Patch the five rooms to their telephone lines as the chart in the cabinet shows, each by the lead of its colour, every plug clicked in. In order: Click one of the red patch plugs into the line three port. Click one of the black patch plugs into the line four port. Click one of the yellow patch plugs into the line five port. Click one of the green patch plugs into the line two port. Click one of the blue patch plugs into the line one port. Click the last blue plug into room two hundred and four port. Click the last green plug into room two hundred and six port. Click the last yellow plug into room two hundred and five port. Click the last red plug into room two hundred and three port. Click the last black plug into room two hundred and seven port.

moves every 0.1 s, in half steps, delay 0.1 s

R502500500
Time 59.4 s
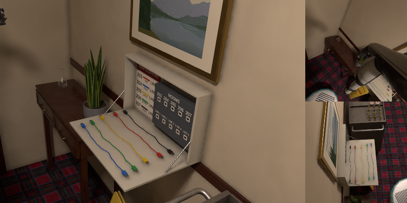C527 R301590615500600500559500580136t521485675i530648677m506649678r482650673l460647646e297576496

B500498498
B502492493
B504483487
R506498496 B505474480
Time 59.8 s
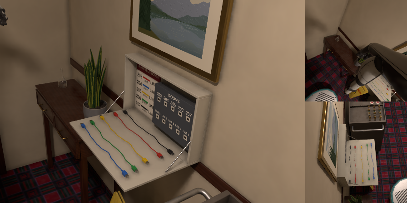C527 R304590614501600500561500579136t521484675i530648677m506649678r482650673l460647646e298576496

B506467473
B507459467
B508453462
B508447457
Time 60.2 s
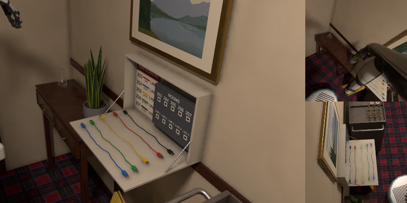C527 R331590603500600500569500573136t521484675i530648677m506649678r482650673l460647646e313576485

B509442453
B510438451
B511434448
B510432446
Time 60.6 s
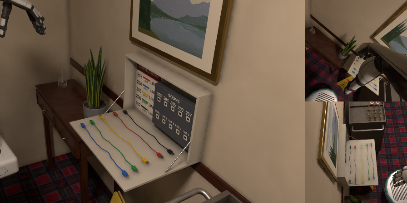C527 R367590582500600500579500562136t521484675i530648677m506649678r482650673l460647646e332576468

B510430444
B511431444
B511432445
B510434447
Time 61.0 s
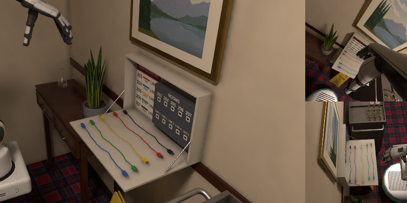C527 R399590556500600500587500549136t521484675i530648677m506649678r482650673l460647646e345576451

B510437449
B509442453
B508447457
B508454462
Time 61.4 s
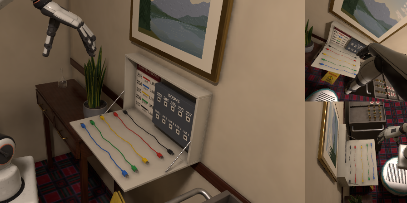C527 R430590521500600500594500534136t521484675i530648677m506649678r482650673l460647646e361576424

B507460467
B506467473
B505474480
B504483486
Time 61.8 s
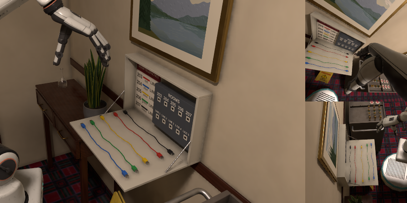C527 R443590501500600500597500526136t521484675i530648677m506649678r482650673l460647646e366576411

B502492493
hold
hold
hold
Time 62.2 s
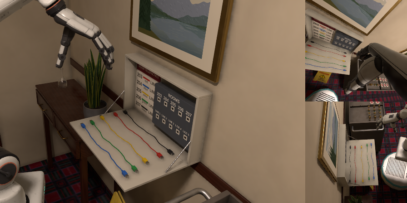C527 R445590499500600500597500525136t521484675i530648677m506649678r482650673l460647646e367576409

hold
hold
Ri499500500m500497500
Ri497500500m500473498r500485502l500497502
Ri494500500m501437479r501441491l502469509
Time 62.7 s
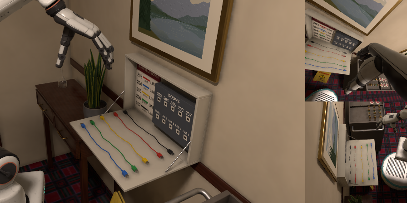C527 R445590499500600500597500525136t521485675i529649677m506647678r482649673l460647646e367576409

Ri493500499m502423446r502416458l509424494
Rm503443439r503428424l511413455
Rm502476455r501466433l506444432
Rm501495482r501493469l502483451
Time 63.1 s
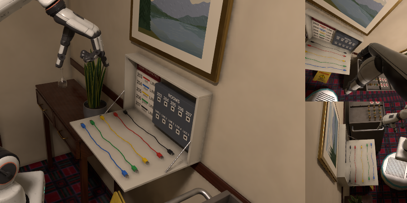C527 R445590499500600500597500525097t521484675i522643678m508563616r485557604l470553609e367576409

Rm500498491r501500496l501500480
Ri499501500m500500494r501501496l501501494
R510498503496498498500t500506501i500496500l501501494
R523496512490496495500t500511501i500490500
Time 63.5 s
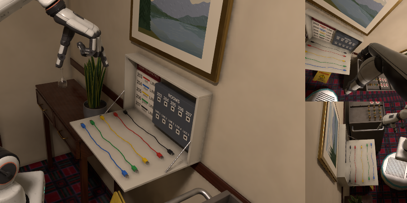C527 R446590499501600499597499525095t521486676i521643678m509562606r486557595l470555586e367576410

R540494523483492491500t500513501i500488500
R554492530475488488500t500513500i500489500
R562490533471486486500t500513500i500488500
R564492533471488484500t500513500i500488500
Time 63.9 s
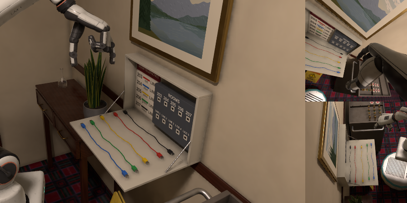C527 R455588504508598485595497532074t522501677i522629678m509562606r486557594l470555584e372573418

R564492533471486482500t500513500i500489500
R562490533471486484500t500512500i500488500
R562490533471486484500t500511500i500488500
R564492533471486482500t500510500i500488500
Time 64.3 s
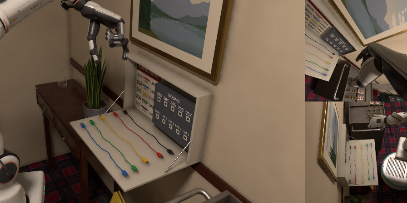C527 R471585511523590462590495544048t522518677i522611678m509562606r486557594l470555584e383570435

R564492531471486482500t500510500i500488500
R564492531471486482500t500509500i500495500
R564492531471486482500t500510500i500495500
R562492529471486484500t500501500i500495499m500500499
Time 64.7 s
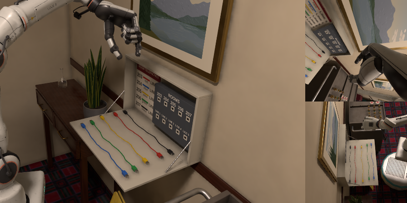C527 R485583517536577448585496552033t522528677i522602678m509562606r486557594l470555584e388570444

R562492529473486484500t501511498i501484497m500500496r500500497l500501498
R562492527473486482500t499503500i499498500m501500500r500499500l500501500
R552494522475486484500t500508499i500495499m501500500r500500499l500500499
R541496517481488489500t501515497i501490497m500500497r500501497l501500497
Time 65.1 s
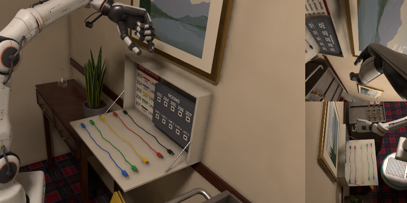C527 R499581523549560437579499561021t522536676i522594677m509562604r486557593l470556584e394571455

R525494508489492491500t500498501i499504501m499500501r500500501l500500501
Ri499508502r500500502
R500498496
hold
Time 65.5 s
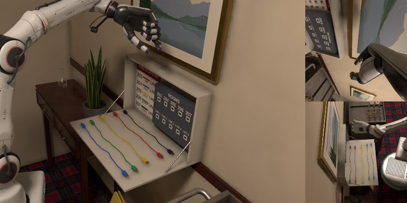C527 R504580525554553435577500564023t521535677i522598678m509562605r486557594l469556584e396572458

Rt500499500l501500500
hold
R498498496
R496496494
hold
R498498496
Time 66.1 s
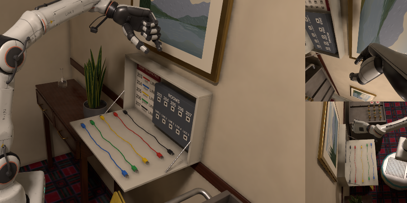C527 R504580525555553435576500565024t521534677i522598678m509562605r486557594l470556584e396572457

hold
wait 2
R500502496
R500508496e500510502
R498516496e500520502
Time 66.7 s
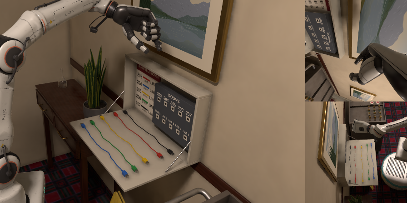C527 R504580525555553435576500564024t521534677i522598678m509562605r486557594l470556584e396573457

R498522498e500526502
R498526498e500530502
R498534496e500536500
R498542496e500540500
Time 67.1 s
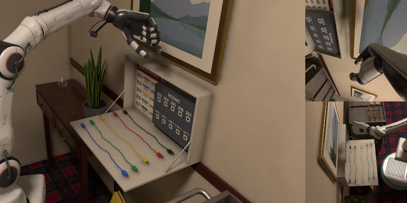C527 R504585525555553435576500565024t521534677i522598678m509562605r486557594l470556584e396577457

R500546496e500540500
R500548496e500540498
R498544496e500540500
R498540496e500540500
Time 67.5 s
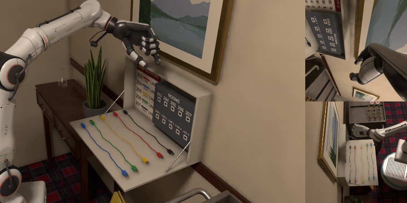C527 R504597525555553435576500565024t521534677i522598678m509562605r486557594l470556584e395588457

R498538498e500540502
R498536498e502540502
R498536498e502540502
R500538496e500540500
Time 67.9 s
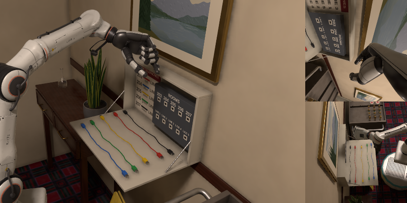C527 R504605525555553435576500565024t521534677i522598678m509562605r486557594l470556584e395595457

R500538496e500540500
R498540496e500540500
R498538498e500542502
R498540498e500542502
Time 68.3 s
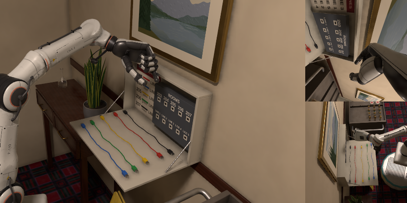C527 R504613525555553435576500565024t521534677i522598678m509562605r486557594l470556584e395604457

R498540496e500542502
R500540496e500542500
R500540496e500542502
R500538498e502542502
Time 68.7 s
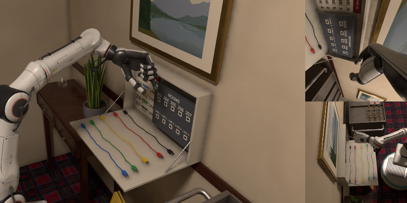C527 R504624525555553435576500565024t521534677i522598678m509562605r486557594l470556584e395615457

R498536498e502542502
R498540498e500542500
R498542496e500542500
R498542496e500542500
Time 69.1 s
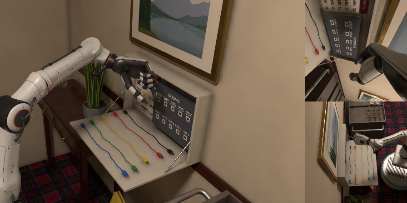C527 R504632525555553435576500565024t521534677i522598678m509562605r486557594l470556584e395622457

R500540496e500542502
R500540498e500542502
R498538498e502542502
R498540498e500542502
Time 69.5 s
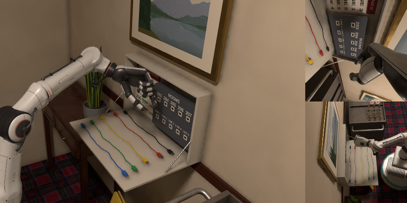C527 R504641524555553435576500565024t521534677i522598678m509562605r486557594l470556584e395632457

R498542498e500542500
R500540496e500542500
R500538496e500542502
R500538498e502542502
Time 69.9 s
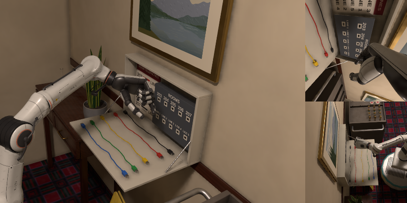C527 R504650525555553435576500565024t521534677i522598678m509562605r486557594l470556584e395641457

R498538498e500542502
R498542498e500542500
R498542498e500542500
R500538498e500542502
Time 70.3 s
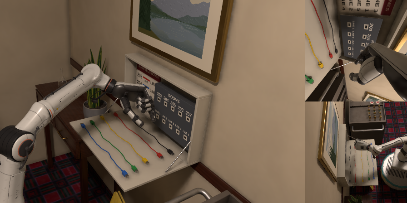C527 R504661525555553435576500565024t521534677i522598678m509562605r486557594l470556584e395652457

R500540496e500542500
R500540496e500542500
R498538498e500542502
R498534498e502542502
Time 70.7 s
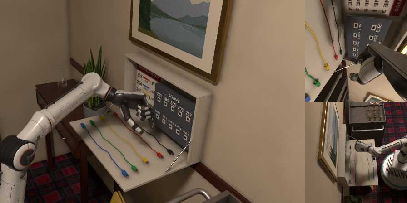C527 R504669524555553435576500565024t521534677i522598678m509562605r486557594l470556584e395659457

R498530498e502542504
R500522496e502534504
R500516498e502522502
R500510498e500510502
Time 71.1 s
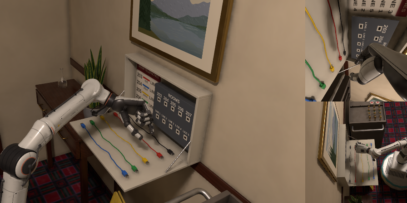C527 R504675524555553435576500565024t521534677i522598678m509562605r486557594l470556584e396668457

hold
hold
R502500498
R518510501500504500500
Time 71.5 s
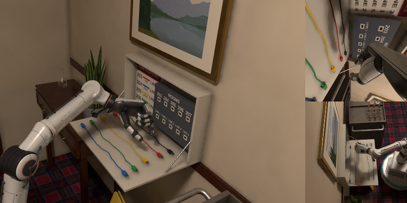C527 R504677525555553435576500565024t521534677i522598678m509562605r486557594l470556584e396669458

R536524505500510500500
R554538508500512500500
R562546509500512498500
R552550508502510498500
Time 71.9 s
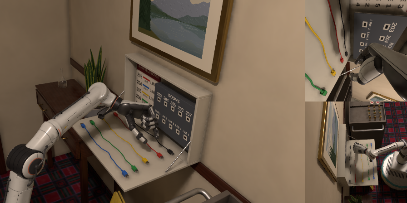C527 R511682526551553432580500560024t521534677i522598678m509562605r486557594l470556584e400672464

R535550509500506498500
R518538505500502498500
R506530502
R500514500
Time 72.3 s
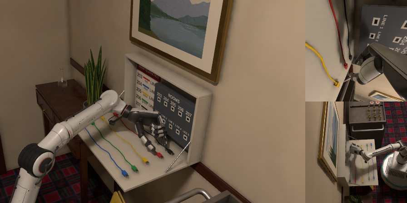C527 R520692528547553429584500555024t521534677i522598678m509562605r486557594l470556584e406675469

hold
R498498498
hold
Rt500504500i499497500
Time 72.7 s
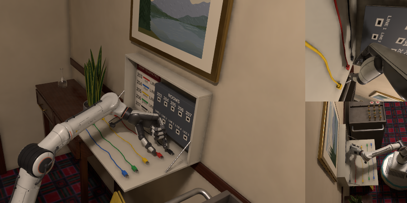C527 R520694528547553430583499555024t521534677i522598678m509562605r486557594l470556584e406675469

R498504498t500506500i499495500
R498512496i500494500
R498516496t500505500i500494500
R500514496t500505500i500494500
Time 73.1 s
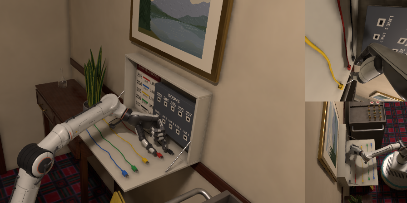C527 R520697528547553430583499555016t521540677i522593678m509562605r486557594l470556584e405674468

R500514498i500494500
R498512498500498502500t500504500i501493500
R498510498t500505500i501493500
R498508496t500505500i501493500
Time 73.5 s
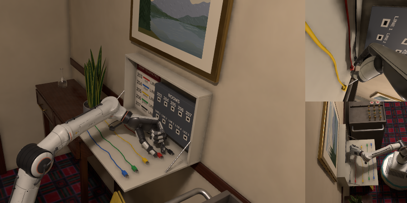C527 R520699528547553430583500556008t522545677i522586679m509562605r486557594l470556584e405674468

R498508496t500505500i501493500
R498506498t500505500i501493500
Rt501506498i501493497
R500500498t502517494i503483493m500500496r500500496l500500497
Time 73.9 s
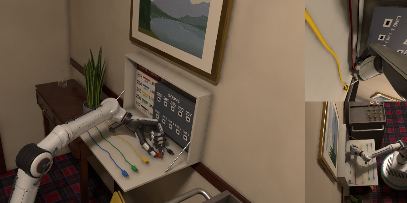C527 R520701528547553430583500556002t521548677i523581680m509562605r486557594l470556584e405674467

R500492496500498500500t503528489i504473488l501500496
R498482496500496500500t503529489i505472488m500500495r500500496
R496468496500494500500t503527490i505473489m500500495r500500496l501501496
R496462496500492500500i505473488r500500496
